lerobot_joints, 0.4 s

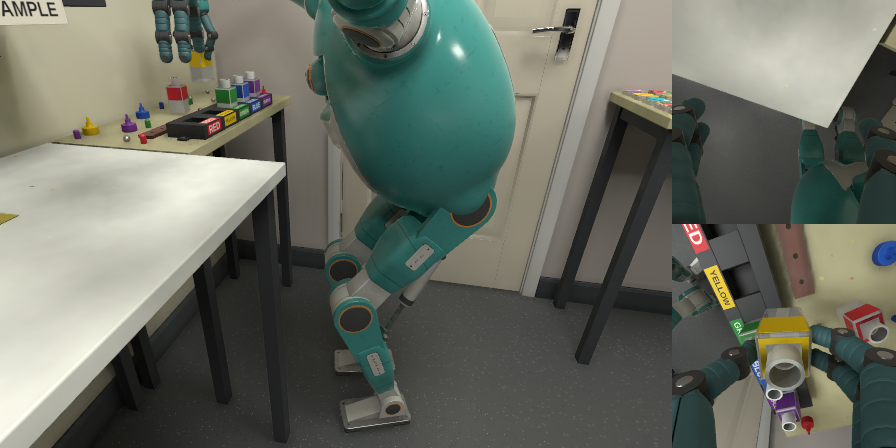R joints 128 88 -79 116 -69 95 -91, 448 -259 967, 0 -2 -100, 85 -53 1, 37, tips 0 -27 145, 12 27 146, -12 27 147. L joints 140 94 -79 129 -57 98 -22, 357 240 1015, 0 0 -100, 0 -100 0, 126, tips 0 75 145, 12 -74 147, -12 -74 147. Torso joints 365. Base. Camera 210 879 1056, -9 -88 -46, -100 10 1
{"right_j1.pos": 127.6, "right_j2.pos": 87.5, "right_j3.pos": -79.5, "right_j4.pos": 115.5, "right_j5.pos": -69.4, "right_j6.pos": 94.8, "right_j7.pos": -91.1, "right_grip.pos": 30, "right_thumb_x.pos": 0.0, "right_thumb_y.pos": -27.4, "right_thumb_z.pos": 145.4, "right_index_x.pos": 11.5, "right_index_y.pos": 27.3, "right_index_z.pos": 146.5, "right_middle_x.pos": -11.5, "right_middle_y.pos": 27.1, "right_middle_z.pos": 146.7, "left_j1.pos": 140.4, "left_j2.pos": 94.0, "left_j3.pos": -79.1, "left_j4.pos": 129.2, "left_j5.pos": -57.1, "left_j6.pos": 97.7, "left_j7.pos": -22.2, "left_grip.pos": 100, "left_thumb_x.pos": 0.0, "left_thumb_y.pos": 75.1, "left_thumb_z.pos": 145.4, "left_index_x.pos": 11.5, "left_index_y.pos": -74.1, "left_index_z.pos": 146.5, "left_middle_x.pos": -11.5, "left_middle_y.pos": -74.1, "left_middle_z.pos": 146.5, "t1.pos": 364.6, "forward.pos": 0.0, "left.pos": 0.0, "turn_left.pos": 0.0}

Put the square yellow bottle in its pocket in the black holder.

{"right_j1.pos": 126.6, "right_j2.pos": 80.2, "right_j3.pos": -80.5, "right_j4.pos": 123.0, "right_j5.pos": -71.3, "right_j6.pos": 88.6, "right_j7.pos": -90.7, "right_grip.pos": 18, "right_thumb_x.pos": 0.0, "right_thumb_y.pos": -15.6, "right_thumb_z.pos": 142.4, "right_index_x.pos": 11.5, "right_index_y.pos": 18.9, "right_index_z.pos": 144.0, "right_middle_x.pos": -11.5, "right_middle_y.pos": 17.1, "right_middle_z.pos": 144.7, "left_j1.pos": 140.3, "left_j2.pos": 93.9, "left_j3.pos": -79.2, "left_j4.pos": 129.2, "left_j5.pos": -57.2, "left_j6.pos": 97.6, "left_j7.pos": -22.1, "left_grip.pos": 100, "left_thumb_x.pos": 0.0, "left_thumb_y.pos": 75.1, "left_thumb_z.pos": 145.4, "left_index_x.pos": 11.5, "left_index_y.pos": -74.0, "left_index_z.pos": 146.5, "left_middle_x.pos": -11.5, "left_middle_y.pos": -74.1, "left_middle_z.pos": 146.5, "t1.pos": 365.2, "forward.pos": 0.0, "left.pos": -0.1, "turn_left.pos": 0.0}
